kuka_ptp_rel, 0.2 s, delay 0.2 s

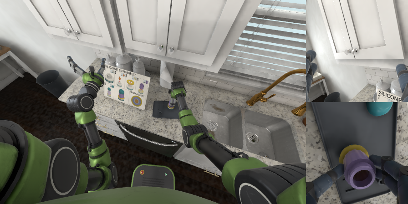R joints -11 28 61 -6 -61 -164, 649 -107 990, -20 2 -98, -98 4 20, 37, tips 0 -26 144, 12 27 146, -12 29 146. L joints 21 -5 142 37 -56 43, 561 366 1448, 86 47 21, 51 -79 -34, 126, tips 0 75 145, 12 -74 147, -12 -74 147. Torso joints 835. Base. Head 5 57. Camera 103 7 1828, 54 5 -84, 9 -100 0

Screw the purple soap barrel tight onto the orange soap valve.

R: PTP_REL {A1 -0.03, A2 0.37, A3 -1.08, A4 -0.05, A5 0.66, A6 0.13}
R: GRIP(22.1)
L: PTP_REL {A1 -0.08, A2 0.10, A3 -0.13, A4 -0.10, A5 0.03, A6 0.04}
